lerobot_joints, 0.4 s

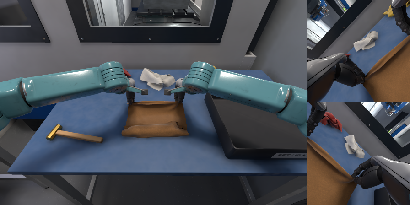R joints 91 28 -84 92 42 -73 68, 646 -109 53, 7 0 -100, 100 1 7, 0, tips 15 47 122, 27 49 124, 4 53 125. L joints 96 26 -90 90 45 -71 72, 647 95 53, 7 1 -100, -100 1 -7, 0, tips 15 -39 125, 22 -49 125, 5 -48 126. Torso joints 199. Base. Head 0 43. Camera 199 0 457, 73 0 -68, 0 -100 0
{"right_j1.pos": 91.2, "right_j2.pos": 28.4, "right_j3.pos": -83.6, "right_j4.pos": 91.7, "right_j5.pos": 42.2, "right_j6.pos": -72.9, "right_j7.pos": 67.6, "right_grip.pos": 0, "right_thumb_x.pos": 15.2, "right_thumb_y.pos": 46.7, "right_thumb_z.pos": 121.7, "right_index_x.pos": 27.2, "right_index_y.pos": 49.2, "right_index_z.pos": 123.8, "right_middle_x.pos": 4.0, "right_middle_y.pos": 53.3, "right_middle_z.pos": 125.1, "left_j1.pos": 96.2, "left_j2.pos": 26.2, "left_j3.pos": -90.4, "left_j4.pos": 90.1, "left_j5.pos": 45.0, "left_j6.pos": -70.6, "left_j7.pos": 71.6, "left_grip.pos": 0, "left_thumb_x.pos": 14.9, "left_thumb_y.pos": -39.1, "left_thumb_z.pos": 124.8, "left_index_x.pos": 21.9, "left_index_y.pos": -49.3, "left_index_z.pos": 125.4, "left_middle_x.pos": 4.9, "left_middle_y.pos": -47.5, "left_middle_z.pos": 125.9, "t1.pos": 198.8, "forward.pos": 0.0, "left.pos": 0.0, "turn_left.pos": 0.0, "pan.pos": -0.1, "tilt.pos": 42.9}

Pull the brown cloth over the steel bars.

{"right_j1.pos": 93.9, "right_j2.pos": 33.1, "right_j3.pos": -83.8, "right_j4.pos": 104.4, "right_j5.pos": 39.7, "right_j6.pos": -76.7, "right_j7.pos": 71.4, "right_grip.pos": 0, "right_thumb_x.pos": 18.5, "right_thumb_y.pos": 67.2, "right_thumb_z.pos": 111.3, "right_index_x.pos": 20.1, "right_index_y.pos": 37.3, "right_index_z.pos": 117.8, "right_middle_x.pos": 4.7, "right_middle_y.pos": 43.9, "right_middle_z.pos": 120.5, "left_j1.pos": 99.5, "left_j2.pos": 31.0, "left_j3.pos": -91.0, "left_j4.pos": 103.0, "left_j5.pos": 42.3, "left_j6.pos": -74.0, "left_j7.pos": 75.5, "left_grip.pos": 0, "left_thumb_x.pos": 18.9, "left_thumb_y.pos": -71.0, "left_thumb_z.pos": 109.8, "left_index_x.pos": 18.2, "left_index_y.pos": -29.1, "left_index_z.pos": 115.6, "left_middle_x.pos": 5.0, "left_middle_y.pos": -36.3, "left_middle_z.pos": 118.9, "t1.pos": 198.7, "forward.pos": 0.1, "left.pos": -0.2, "turn_left.pos": 0.0, "pan.pos": -0.2, "tilt.pos": 42.9}
